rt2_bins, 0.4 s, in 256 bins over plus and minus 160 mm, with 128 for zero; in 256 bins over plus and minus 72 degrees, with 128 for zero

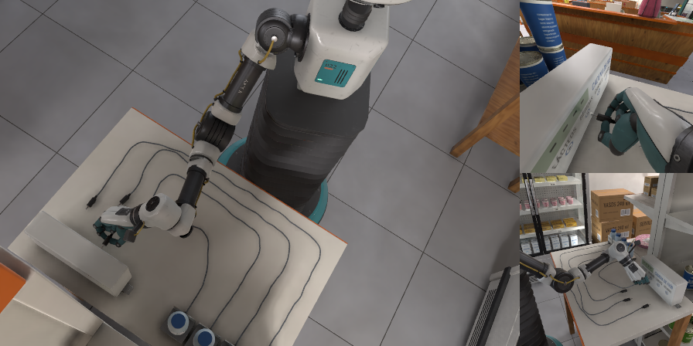R 557 -520 44, 46 -20 -87, -40 -92 0, 2, tips 18 34 106, 18 57 108, 6 45 63, -10 43 55, -22 42 50. Base. Camera 868 -268 1399, -40 9 -91, -14 98 16

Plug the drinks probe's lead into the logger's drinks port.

0 133 126 129 128 128 128 255 128 128 128 128 128 128 128 128 128 128 128 128 128 128 128 128 128 128
